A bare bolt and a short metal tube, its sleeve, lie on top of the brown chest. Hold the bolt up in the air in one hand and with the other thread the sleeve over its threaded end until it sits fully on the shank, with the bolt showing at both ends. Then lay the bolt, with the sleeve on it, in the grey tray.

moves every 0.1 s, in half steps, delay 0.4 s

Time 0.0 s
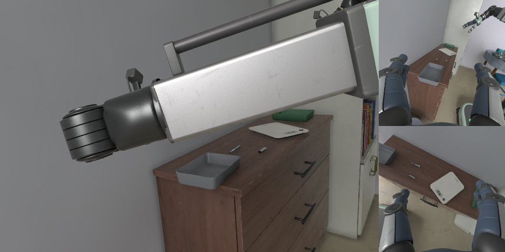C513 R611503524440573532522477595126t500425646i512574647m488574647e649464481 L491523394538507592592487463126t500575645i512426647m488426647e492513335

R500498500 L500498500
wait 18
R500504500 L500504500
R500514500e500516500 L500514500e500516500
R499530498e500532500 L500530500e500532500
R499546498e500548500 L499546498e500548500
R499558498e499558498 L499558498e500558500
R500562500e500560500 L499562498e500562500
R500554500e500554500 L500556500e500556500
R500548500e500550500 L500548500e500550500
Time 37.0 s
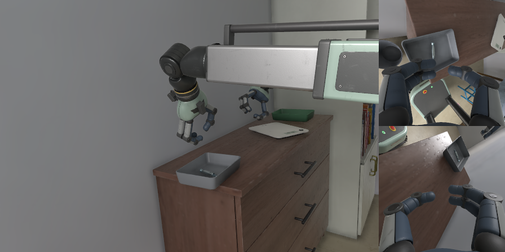C513 R554555516452564440426434488023t500479629i512519630m488519630e594516530 L505551444519584550573454550021t500519629i512482631m488482631e513502399

done
